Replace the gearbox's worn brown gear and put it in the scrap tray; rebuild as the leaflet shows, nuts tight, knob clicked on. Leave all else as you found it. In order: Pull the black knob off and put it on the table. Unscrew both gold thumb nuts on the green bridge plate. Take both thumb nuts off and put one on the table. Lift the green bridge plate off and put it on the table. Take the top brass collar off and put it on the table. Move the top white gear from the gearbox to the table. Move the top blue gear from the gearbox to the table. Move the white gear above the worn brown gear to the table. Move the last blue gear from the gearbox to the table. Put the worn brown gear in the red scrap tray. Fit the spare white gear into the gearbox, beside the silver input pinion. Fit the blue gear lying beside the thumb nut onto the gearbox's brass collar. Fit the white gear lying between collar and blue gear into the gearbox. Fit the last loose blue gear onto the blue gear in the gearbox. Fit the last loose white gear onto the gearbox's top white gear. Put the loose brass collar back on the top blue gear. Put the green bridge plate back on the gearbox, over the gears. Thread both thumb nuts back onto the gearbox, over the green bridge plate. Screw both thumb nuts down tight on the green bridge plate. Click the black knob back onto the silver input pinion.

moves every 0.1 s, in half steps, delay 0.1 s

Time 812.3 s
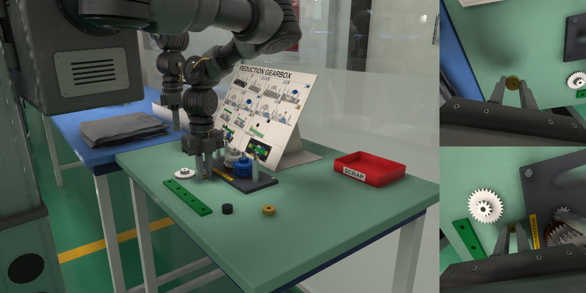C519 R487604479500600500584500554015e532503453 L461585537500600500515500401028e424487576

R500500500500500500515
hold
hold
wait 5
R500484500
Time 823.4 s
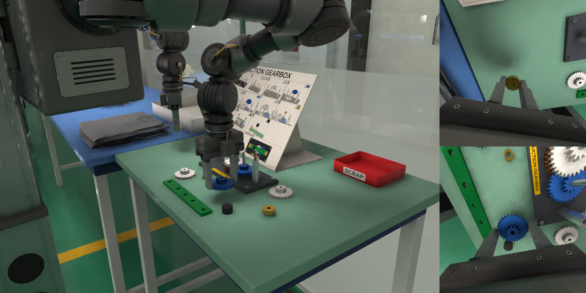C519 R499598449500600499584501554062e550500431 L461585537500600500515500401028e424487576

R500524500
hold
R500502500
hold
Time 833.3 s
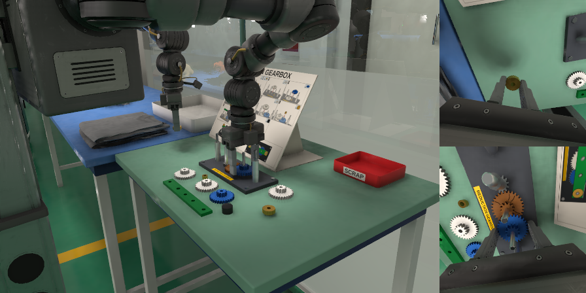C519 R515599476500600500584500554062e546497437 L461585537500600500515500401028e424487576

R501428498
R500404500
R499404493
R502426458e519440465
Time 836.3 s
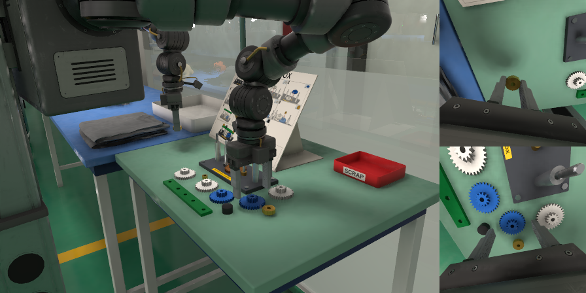C519 R517595441500600500584500554077e559497408 L461585537500600500515500401028e424487576

R490408549500500500500e489414542
R486428574
R481452592
R479476604
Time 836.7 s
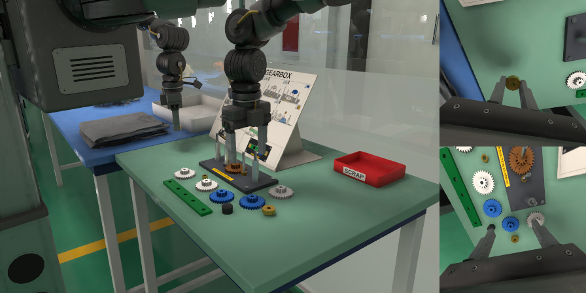C519 R515578453500600500584500554077e557481417 L461585537500600500515500401028e425487576

R479490609
R479502609
R480512602
R485534580
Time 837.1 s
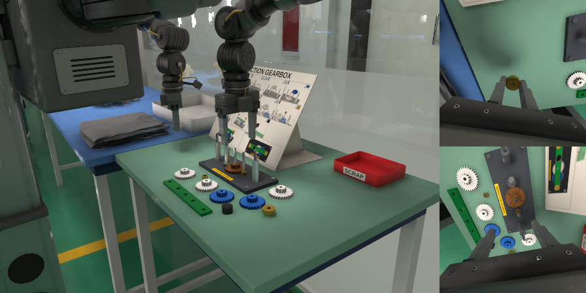C519 R511576476500600499584500554077e549479434 L461585537500600500515500401028e425487576

R488558553
R497576523
R502586505e489558512
R501580498
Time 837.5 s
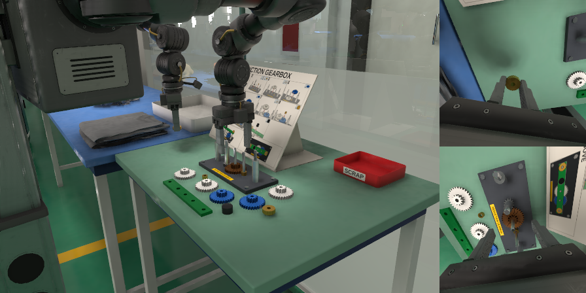C519 R509589486500600499584500554077e542488444 L461585537500600500515500401028e424487576

R499568497
R501542498
R501522498
hold
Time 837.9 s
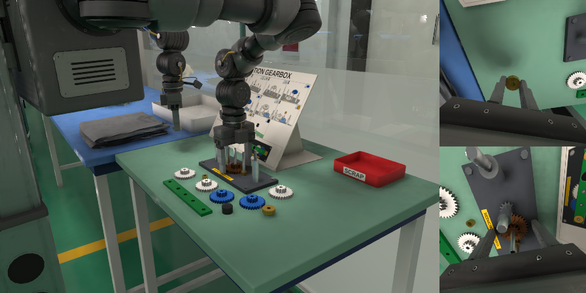C519 R509601485500600500584500554077e540498445 L461585537500600500515500401028e424487576

hold
R500500500500500500460
R500500500500500500460
R498500499500500500460
R498498499500500500460
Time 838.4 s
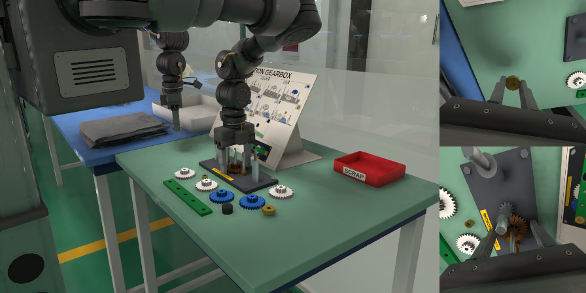C519 R509602485500600500584500554064e540499445 L461585537500600500515500401028e424487576

R500500500500500500490
R500500500500500500490
R500500500500500500490
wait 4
R501462498
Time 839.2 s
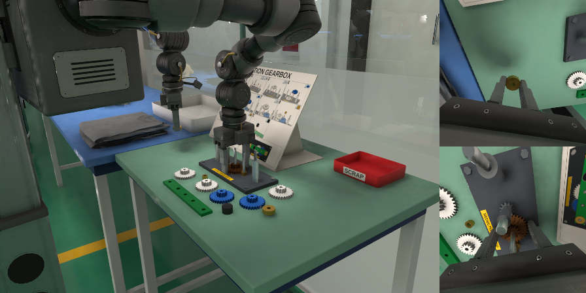C519 R509602485500600500584500554062e540499445 L461585537500600500515500401028e424487576

R501424498
R500400500
R504398497
R532416487
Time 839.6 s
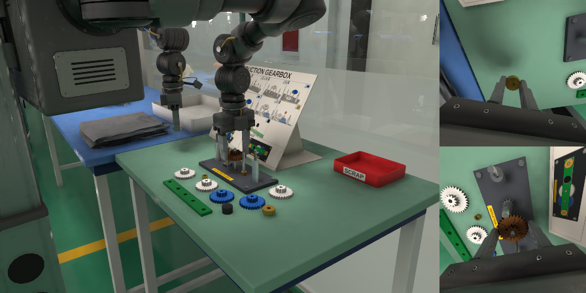C519 R509589485500600500584500554062e542489444 L461585537500600500515500401028e424487576

R566448474499502502500
R590476466499510502500
R599494462500520500500
R602502461502538501500
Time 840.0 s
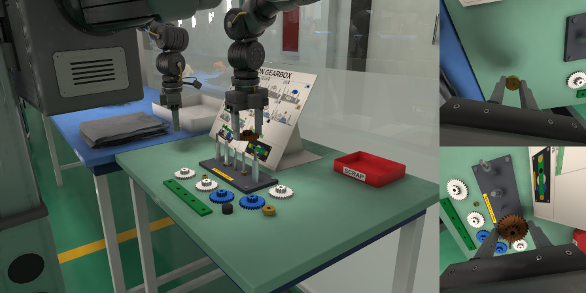C519 R520576481500600500586500551062e548479434 L461585537500600500515500401028e424487576

R601506463504554500500e539504421
R601508467509568500500e532510422
R604510473513578500500e530518421
R609510482516586499500e525524427
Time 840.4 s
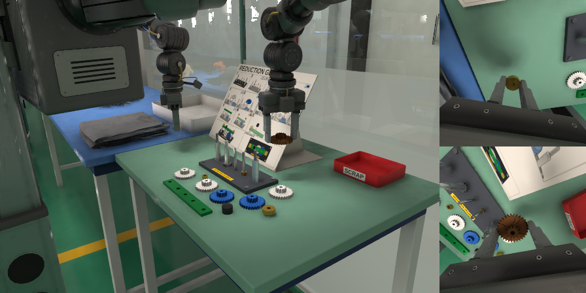C519 R542577473500600504599500517062e556480418 L461585537500600500515500401028e424487576

R612510493518588496500e518520444
R611514504517586493500
R612508516516584490500
R610512519513574489500
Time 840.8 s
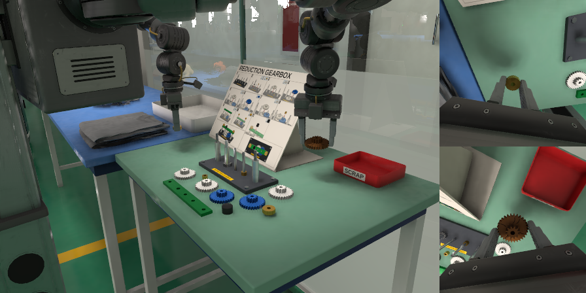C519 R566579471507599514589500455062e560485406 L461584537500600500515500401028e425487576

R611510520511564488500
R608514518507546490500
R603520518504530493500
R580534515503514495500
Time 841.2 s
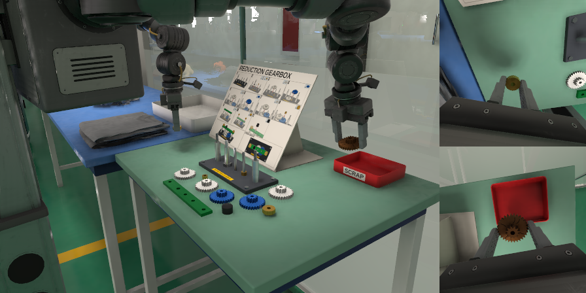C519 R589582475520597515559500419062e559491411 L461585537500600500515500401028e424487576

R552542514
R525530509
hold
R499500502
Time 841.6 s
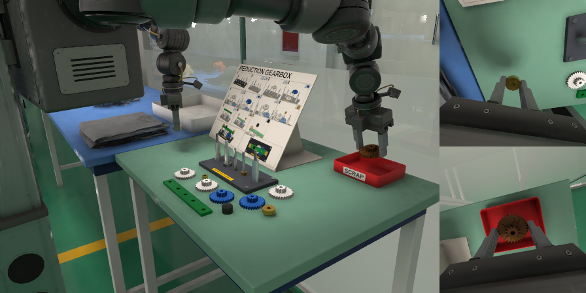C519 R602589477523596515553500415062e555497419 L461585537500600500515500401028e425487576

hold
hold
hold
hold
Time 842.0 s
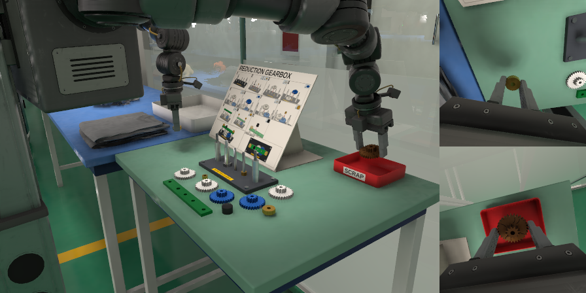C519 R602589477523596515554500416062e555498420 L461585537500600500515500401028e424487576

R489522494498500504500
R481546488496500507500
R485558490
R495554497
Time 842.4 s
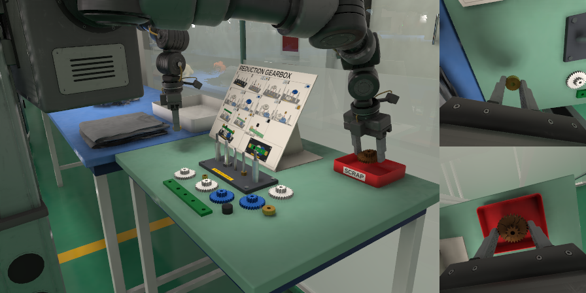C519 R600594476521597514554500416062e554501420 L461585537500600500515500401028e424487576

R499540502
R500524500
R498510499
R498506499
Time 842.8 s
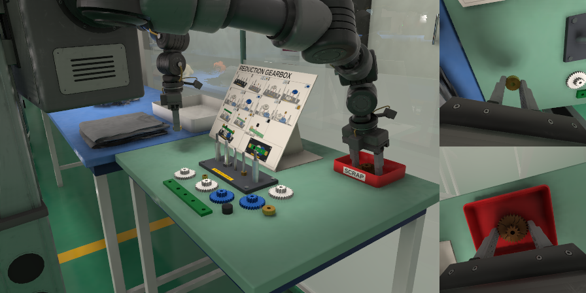C519 R600603476520597513554500416062e552507423 L461585537500600500515500401028e424487576

hold
hold
R500502500500500500510
hold
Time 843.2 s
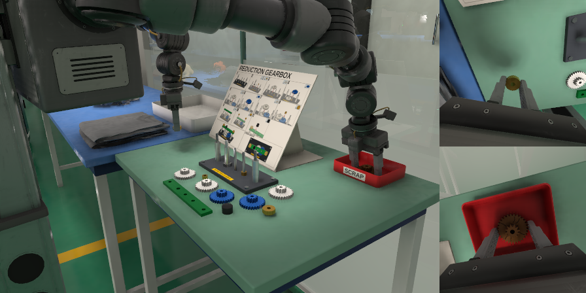C519 R599603476520597513554500416062e552507423 L461585537500600500515500401028e424487576

hold
hold
hold
hold
R500460500
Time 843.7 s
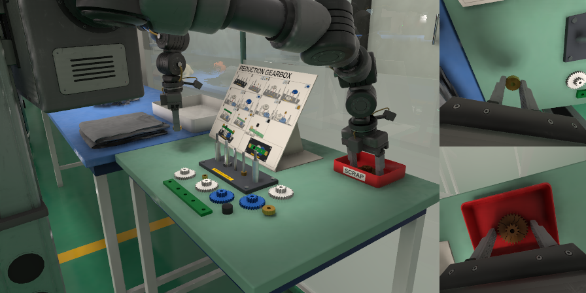C519 R599604476520597513554500416072e552507423 L461585537500600500515500401028e424487576

R500420500500500500505
R498396499500498500500
R487398495499496502500
R461410489499492502500
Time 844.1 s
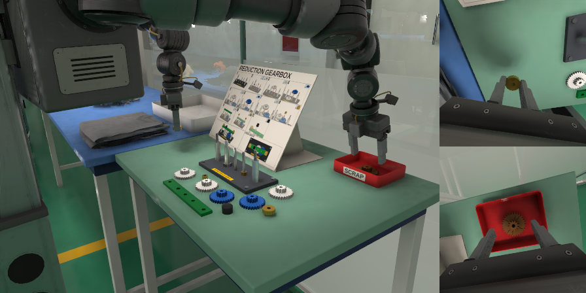C519 R599590476520597513554500416077e555498419 L461585537500600500515500401028e424487576

R431432482497486501500
R407460476496480503500
R395482472497478505500
R390498469497474505500e511488458
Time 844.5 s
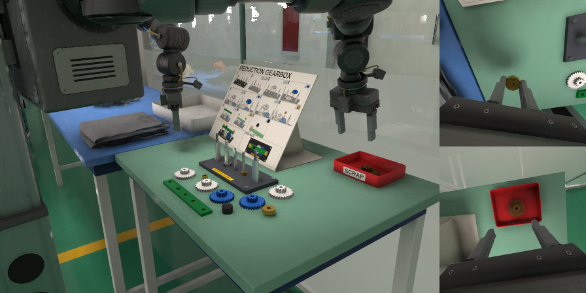C519 R586575472519597514562499422077e560487407 L461585537500600500515500401028e424487576

R390502469495470504500e508490468
R387502470495468504500e503494477 Le500502500
R386502472495466506500e502500488
R387500470495462506500e500498496
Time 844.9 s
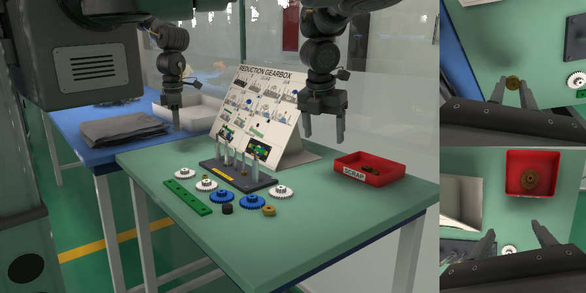C519 R563575466513598515577499436077e561485400 L461585537500600500515500401028e424487576

R385502469493460505500e500498504 Le499498502
R388504468494460503500e498502517
R385502469494458503500e495502527
R385500469494456503500e493500539
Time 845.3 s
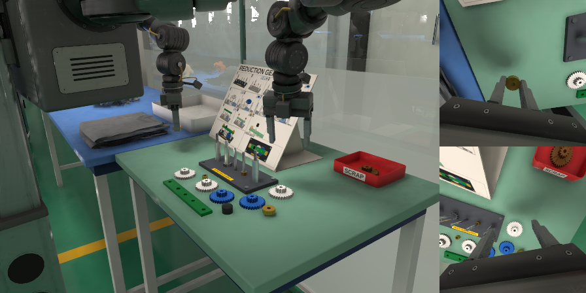C519 R540575460507599514592499460077e561485400 L461585537500600500515500401028e424487576

R387502470494456503500e488488557 Le502500501
R386502472492458503500e480478577
R385500478492458503500e471486593
R389500501492458503500e459496609
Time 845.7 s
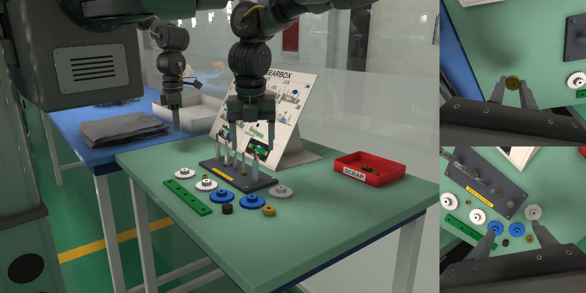C519 R516575454502599511600499490077e558482412 L461585537500600500515500401028e425487576

R394502526493460501500e440500627
R404502554493462501500e425480630
R418500574493464501500e422472615
R429498585494466499500e425486596
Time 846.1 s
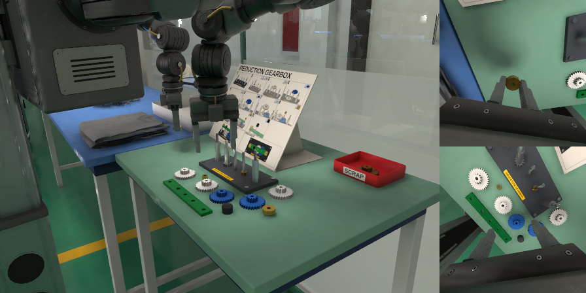C519 R494575458499600506598500520077e547480437 L461585537500600500515500401028e424487576

R432502586496470500500e425502583
R432510586496472498500
R439524581498476499500
R451554563498480499500
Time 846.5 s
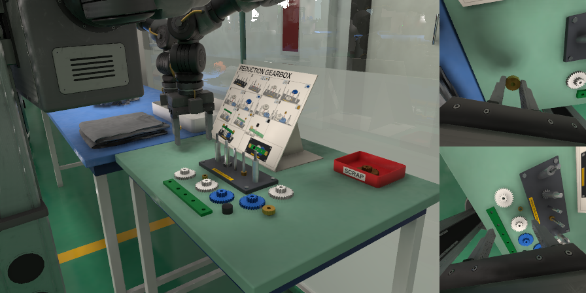C519 R479576476499600501591500541077e530479456 L461585537500600500515500401028e425487576

R470582541498484499500e459580531
R486588518500488500500
R498578504
R504546497503498499500
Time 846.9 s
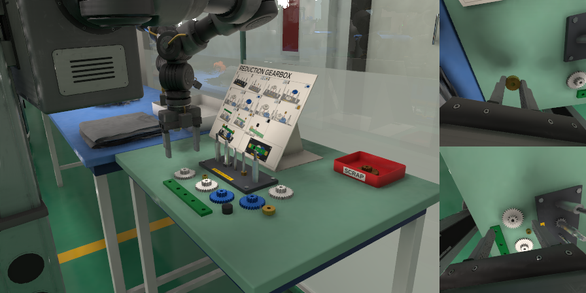C519 R472591486500600499585501553077e520493464 L461585537500600500515500401028e424487576

hold
hold
R500500500500500500500
hold
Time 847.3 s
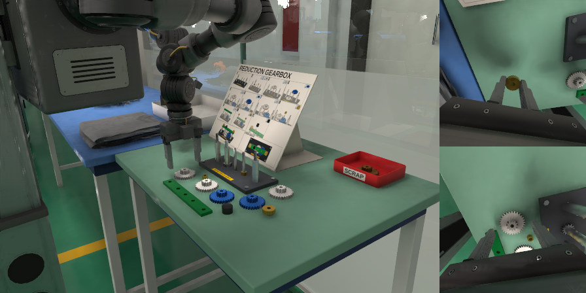C519 R472596486500600500584500554077e520497464 L461585537500600500515500401028e424487576

hold
R500526496
R498550495e497548492
R497544496e499554488
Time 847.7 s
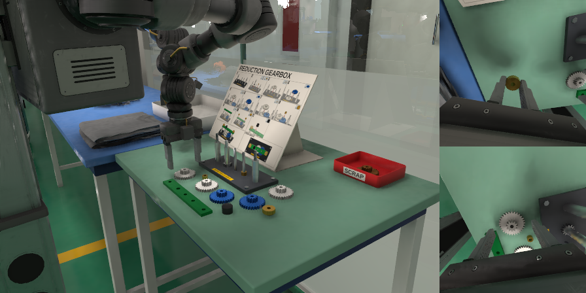C519 R472598486500600500584500554077e520499464 L461585537500600500515500401028e424487576

R500522500e500534491
Re500516496
hold
hold
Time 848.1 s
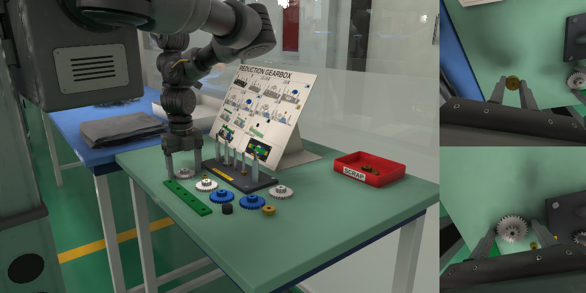C519 R472605486500600500584500554077e520507462 L461585537500600500515500401028e424487576

R501500498500500500460
R501500498500500500460
R500500500500500500460
R500500500500500500460
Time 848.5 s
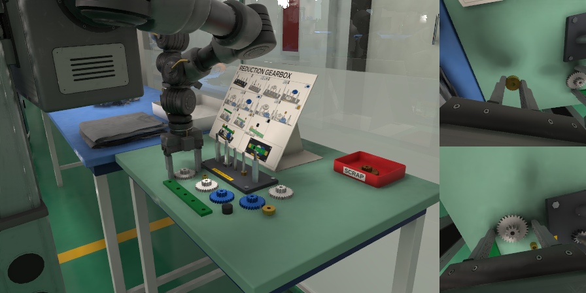C519 R472605486500600500584500554076e520507462 L461585537500600500515500401028e424487576

R500500500500500500460
R500500500500500500490
R500500500500500500490
R500500500500500500490
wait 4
R499484497
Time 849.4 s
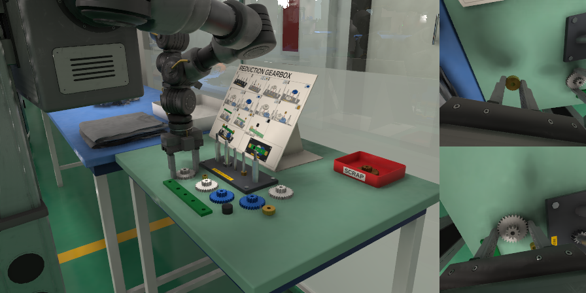C519 R472605486500600500584500554062e520507462 L461585537500600500515500401028e424487576

R501464498
R507438499500502500500
R516418499500504500500
R541416499500506500500
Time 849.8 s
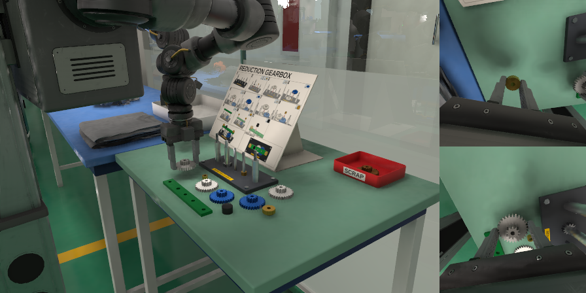C519 R473595486500600500585500553062e521502462 L461585537500600500515500401028e424487576

R565426500498508499500e547422470
R586440500498510499500e551414463
R598454499500508500500e556434450
R603472498499506502500e557460442
